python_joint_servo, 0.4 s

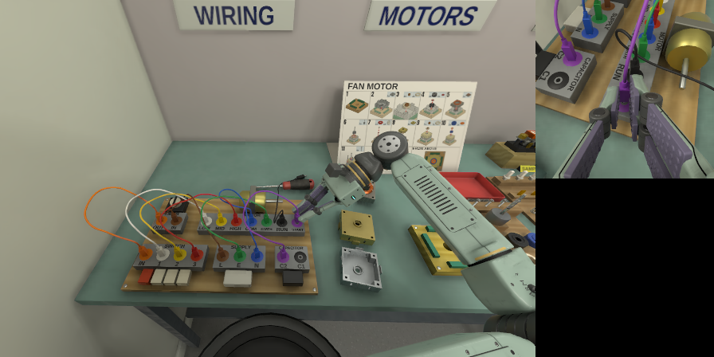R joints 86 84 -81 107 139 -95 99, 570 -81 69, -24 74 -63, 95 32 1, 10. Torso joints 618. Base. Camera 238 2 503, 73 2 -69, 2 -100 0
arm.servo_j([1.499, 1.474, -1.406, 1.873, 2.422, -1.652, 1.732])
arm.gripper.move(0.010)
torso.move(0.618)
base.move(0.000, 0.000, 0.000)

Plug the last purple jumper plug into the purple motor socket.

arm.servo_j([1.500, 1.480, -1.412, 1.880, 2.402, -1.645, 1.738])
arm.gripper.move(0.000)
